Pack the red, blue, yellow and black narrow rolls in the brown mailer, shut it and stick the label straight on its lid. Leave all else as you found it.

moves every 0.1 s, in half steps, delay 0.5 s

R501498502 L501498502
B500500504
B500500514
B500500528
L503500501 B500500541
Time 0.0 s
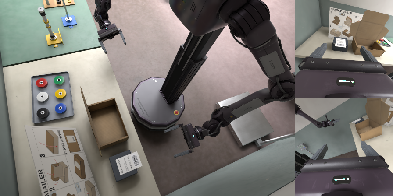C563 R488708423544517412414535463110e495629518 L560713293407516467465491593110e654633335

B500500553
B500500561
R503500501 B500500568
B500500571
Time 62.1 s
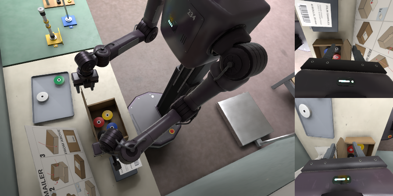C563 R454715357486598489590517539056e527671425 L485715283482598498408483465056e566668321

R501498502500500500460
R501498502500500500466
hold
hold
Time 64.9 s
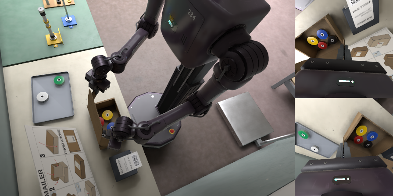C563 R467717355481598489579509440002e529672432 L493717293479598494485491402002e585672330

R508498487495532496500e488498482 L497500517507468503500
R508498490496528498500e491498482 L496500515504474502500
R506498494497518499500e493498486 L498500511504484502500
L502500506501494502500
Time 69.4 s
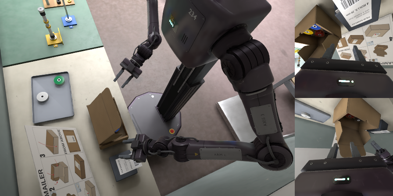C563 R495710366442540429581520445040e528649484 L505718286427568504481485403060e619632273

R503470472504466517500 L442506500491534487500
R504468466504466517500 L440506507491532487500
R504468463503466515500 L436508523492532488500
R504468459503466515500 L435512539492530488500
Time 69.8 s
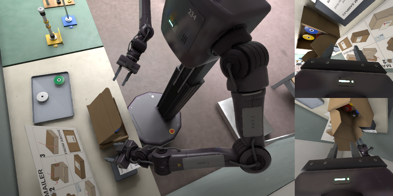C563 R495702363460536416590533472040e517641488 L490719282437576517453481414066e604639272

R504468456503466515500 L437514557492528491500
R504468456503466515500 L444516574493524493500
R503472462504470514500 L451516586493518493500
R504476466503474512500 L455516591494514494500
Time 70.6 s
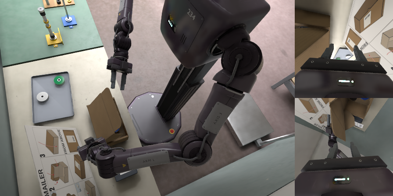C563 R495688347499536407582554520040e501638483 L462725294463587532416483448066e560643278

L488504529499504498500
L497500509
hold
hold
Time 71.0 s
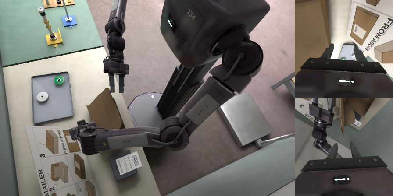C563 R495685342509538408575558532040e497639479 L452729314470590533410486458066e544644290

L504498499
hold
hold
R506500501 L504498499
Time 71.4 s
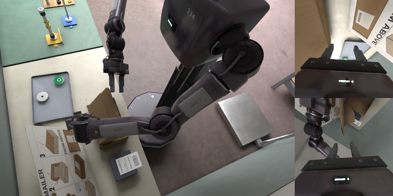C563 R495685342509538408575558532040e497639479 L448730322473591532409486461066e538643296

hold
hold
R501500497
R493512493501500497500
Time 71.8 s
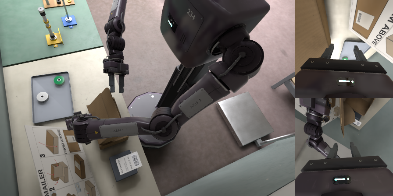C563 R495685342509538408575558532040e497639479 L448730322473591532409486461066e538643296

R483524490503500493500
R477534487504502492500 L504498499
R473540485503502493500
R478538488
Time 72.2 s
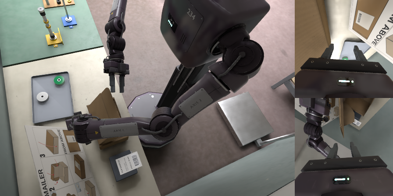C563 R496685342509538408575558532040e497639479 L449730321473591532409486461066e538643296

R486528493
R493514497
hold
hold
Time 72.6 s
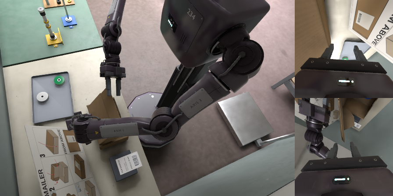C563 R491691340510539409578554532040e496642476 L449730321473591532409486461066e539643296

R503498501500500500460
L503498501
hold
hold
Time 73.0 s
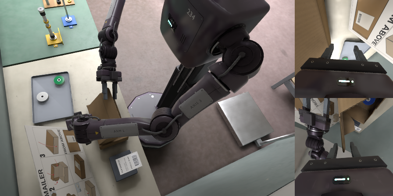C563 R488697338511540409578553532040e496645472 L449730321473591532409486461066e539643295

hold
hold
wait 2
R504500499
R509504503495500511500
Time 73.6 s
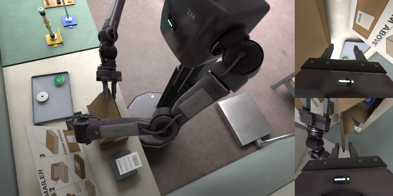C563 R488697338511539409578553532023e496645472 L449730321473591532409486461066e539643296

R516510506491500523500
R519514507488500529500
R522518507486500533500 L504500502
R522518507485500534500 L506512501
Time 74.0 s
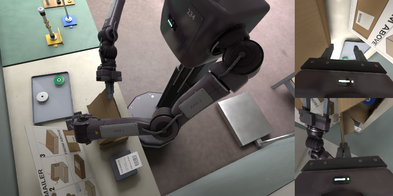C563 R488697338511540409578553532002e495645472 L449730321473591532409486461066e539643296

R519520507485500534500 L508528502
R516520506485500534500 L510536501500502500500
R516520506485502534500 L509538503
R515520504484502537500e514518488 L509532503
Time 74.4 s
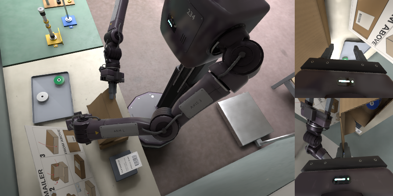C563 R491699340505534406568568528002e498646474 L449730321473591532409486461066e539643296

R515522504484500537500 L512526504
R512520504483500536500 L515516504
R514522503485500534500 L517508503
R511522502485502534500 L515506504
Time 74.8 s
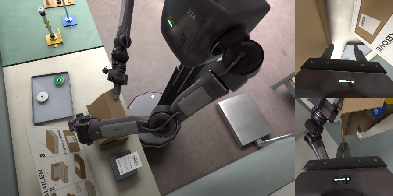C563 R495704341497524403548586520002e503648475 L450737322473590533408486462066e538644298

R511524502485502534500
R508524502485500534500
R506524501485500534500
R504524499485500534500
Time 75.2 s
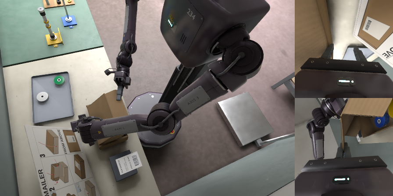C563 R497709342492512401523597510002e507652472 L451742323472590533409486462065e537645301

R501522497486500533500
R498520497486502533500
R498518497486502533500 L508504502
R497516495488502529500
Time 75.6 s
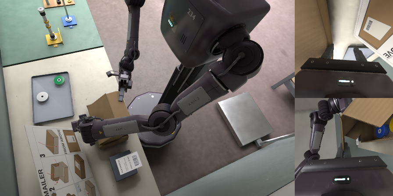C563 R500714343491498400496600498002e510657467 L452742323473590533409486462065e538645300

R497512495491502523500
R498506497496502512500
R498500497499500503500
R499500498
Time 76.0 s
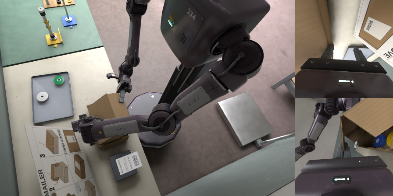C563 R500719343494484401469594487002e513663459 L452742323473590533409486462065e538645300

hold
R501500497500500500512
hold
hold
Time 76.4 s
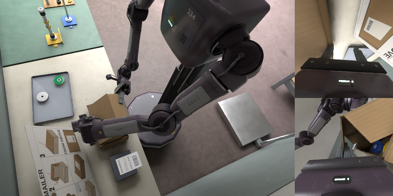C563 R499721343496478403456588482002e515666452 L452742323473590533409486462065e538645300

hold
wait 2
R502500499501500497513
R500504500505500489500
R500510500510500479500
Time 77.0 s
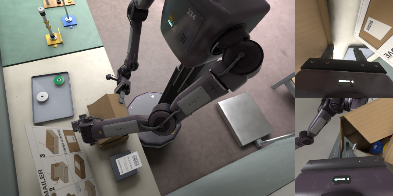C563 R499721343496477403456588481015e515666452 L452742323473590533409486462065e538645300

R500512500513500472500
R498512501513500469500
R498514501513502469500
R497514499515502468506
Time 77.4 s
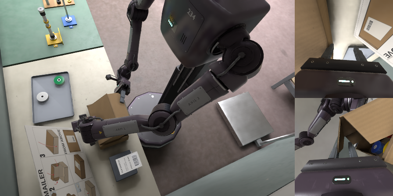C563 R499721343496478403458589482028e515666452 L452742323473590533409487462065e538645300

R497512499517500467500
R497510499517500467500
R497510499515500468500
R498510501514502467500
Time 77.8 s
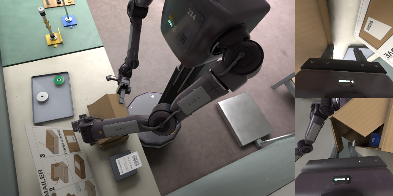C563 R499723343492488401478597490028e515664456 L452742323473590533409486462065e538645300

R498508501515502466500
R498508501517500467500
R496508501515500468500
R494508499515502468500
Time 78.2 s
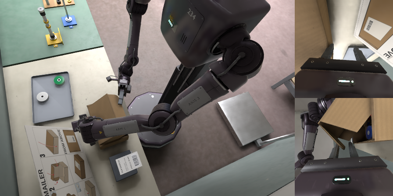C563 R499726343491501400502600501035e514662460 L452742323473590533409486462065e538645300

R494508499517502467500
R496506501514500467500
R494508499515500468500
R496512498514502471500
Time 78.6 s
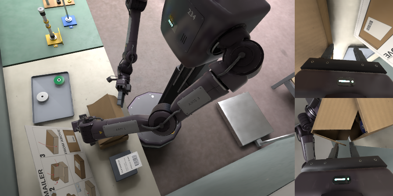C563 R499727343493514401527596511034e512660463 L452742323473590533409486462065e538645300

R502520499510502479500
R503526501506500487500
R504530499504500492500
R504530499
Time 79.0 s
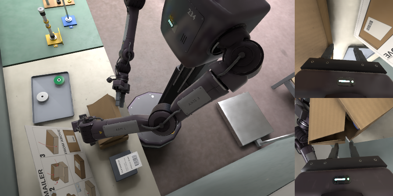C563 R498729343498525403550584521034e510659465 L452742323473590533409486462065e538645300

R504528499
R507524503 L507500500
R514512514 L504484499
R522498529502502499466 L501462497498500501500
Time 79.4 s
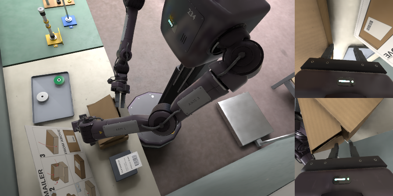C563 R499734343502531405561575525034e510659464 L452742323473590533409486462065e538645300

R523484535507508493500 L508434487496500505500
R523474528513514487500 L523422473491498508500
R514470510518518483500 L547434459487496513500
R504470495518520481500 L570452450486494519500
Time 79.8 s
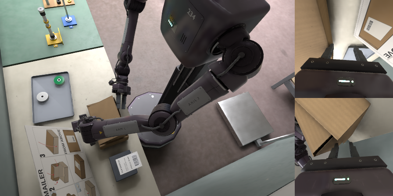C563 R501739344502531405562574526034e511661462 L452742323473590533409486462065e538646300

R498470489520520479500 L581462445485494520500
R498470489520520479500 L581464445485494520500
R496472491518520481500 L579464449485494520500
R494472492518520481500e495500496 L581466453485494520500e611458454
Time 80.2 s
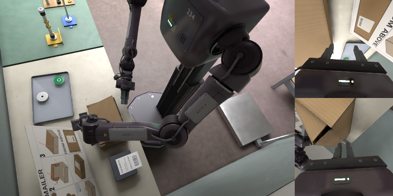C563 R505735350498538408569567526007e514657469 L455728319468591528410480462066e547646290

R493472490520520479500 L585470455484494523500
R494474487520520479500 L588476455482494524471
R492478484518520481500 L591484460480492523500
R488480479518520481500 L593490466481492525500
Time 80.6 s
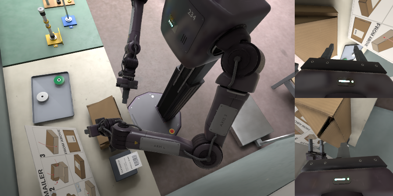C563 R505730348492551414581553524000e515655473 L470721308455588517415464461066e573646275

R484484477520520479500 L594496471481492525500
R478488471520520479500 L595500473479492526500
R472496466520520479500 L596506474479492526500
R468502459520520479500 L598512478479492526500
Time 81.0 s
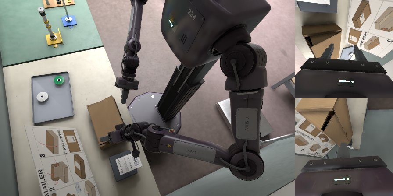C563 R503723345488566426593535516000e515656472 L490713296439579502426444463066e597635267

R463506452520520479500 L599516479477492527500
R461508449518520481500 L596518481476492526500
R469506458516516484500 L584534482476490526500
R478504471511510488500 L565552483477490527500
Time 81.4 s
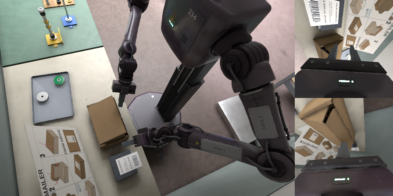C563 R499720339489578438598518504000e514661463 L511713290426566488440427468037e614622265

R488502486506506494500 L535570491478492524500
L508578494482494519500
L496566498487496513500
L494544499493496507500e476554543
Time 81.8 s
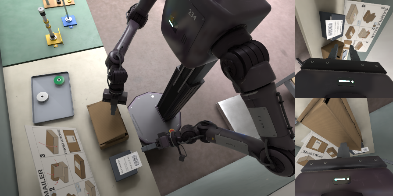C563 R490722328493587451600503491000e514668443 L532717285416548475457413477037e620623269

L497522499495498503500
L500506500498500501500
R501498502 L501500502
hold
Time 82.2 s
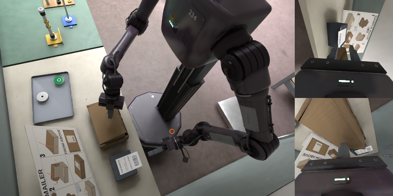C563 R488722325495589455599500487000e515669433 L538732282411529465473404488037e621643283

hold
hold
R499498506 L499498503
L497498502
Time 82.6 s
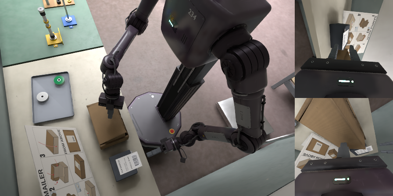C563 R488723325495589455599500487000e515669433 L537737282410526464476403491037e618650289

hold
hold
hold
R502514506500498500500
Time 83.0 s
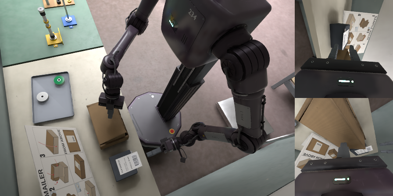C563 R488722325494589455599500487000e515669433 L537737282410526464476403491037e618650289

R504526507
R507528507
R510524508
R511522509
R514524510
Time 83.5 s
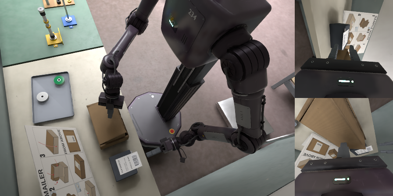C563 R488722326494589455599500487000e515669434 L537737282410526464476403490037e618650289

R514526510
R513528508
R510528508
R510526508
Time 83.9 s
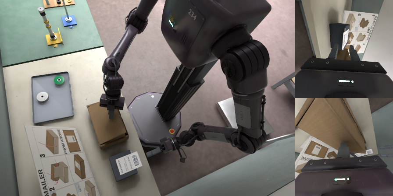C563 R489728326495589455599500488000e514668435 L536737282410526464476403490037e618650289

R509526506
R508522504
R505514504
hold
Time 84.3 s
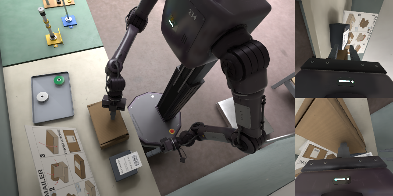C563 R491733327495589455599500488000e514668437 L537737282410526464476403490037e618650289

hold
R502484503 L485506496
R498462508 L468512488
R477446523 L461510485
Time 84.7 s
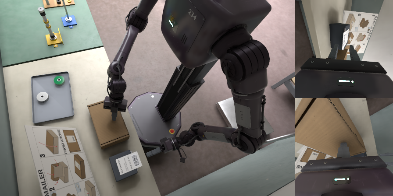C563 R492738328495589455599500488000e514668437 L537737282410526464476403490037e618650289

R460444544 L464504486
R443458562 L466502489
R436474570 L472498490500500500464
R433482572 L485498496
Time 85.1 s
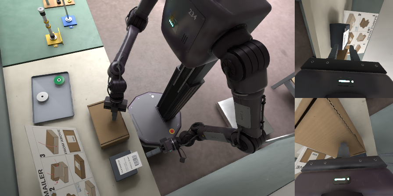C563 R493738328495589455599500488000e515668437 L535737282410526464476403490037e617651289

R436484567 L494494499
R452488554 L494480499502500499500
R468492536 L488460496501500497500
R485496517 L484446494501500497500
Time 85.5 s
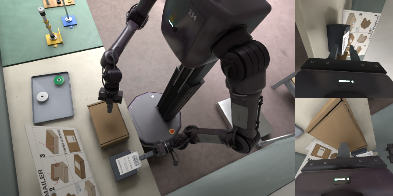C563 R484727337495589455599500488000e515668443 L527739278410526464476403491037e613653289

L473434492502500499500
L468438507502500496500
L465442526501500494500
R502498503 L457460555501500494500
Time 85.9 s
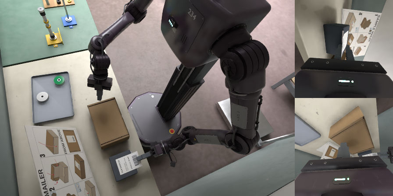C563 R471724351495589455599499488000e512665450 L524737277411526464476403490005e613652287

L450480579502498496500e478530514
R501498504 L449492592e471546529
L448496595501500497500
L448498595501500494500
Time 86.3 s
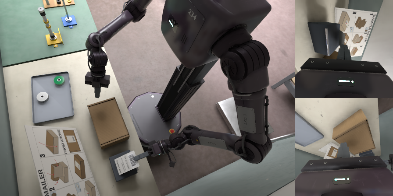C563 R469723353495589455599499488000e511665451 L520726276411529464474404489000e615643279

L450498594502500496500
L451498593502500496500
L450498591502498496500
L450498591502498496500e452544561
